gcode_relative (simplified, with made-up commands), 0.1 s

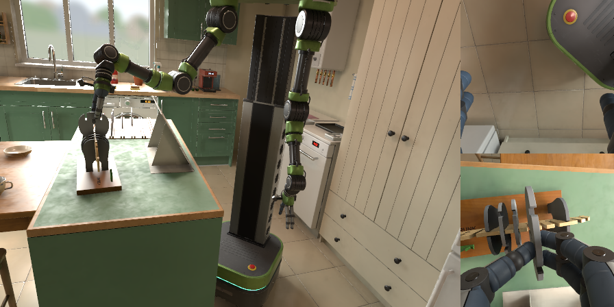R 647 -456 1121, 7 -25 -97, -63 -76 15, 0, tips 0 -9 145, 12 8 146, -12 8 147. L 145 266 628, 8 5 -100, -82 -56 -10, 126, tips 0 75 145, 12 -74 147, -12 -74 147. Base. Camera 1456 514 1427, -86 -39 -34, -44 89 9

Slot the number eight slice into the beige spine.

T1 G91 G1 X0.0 Y-0.3 Z-7.9
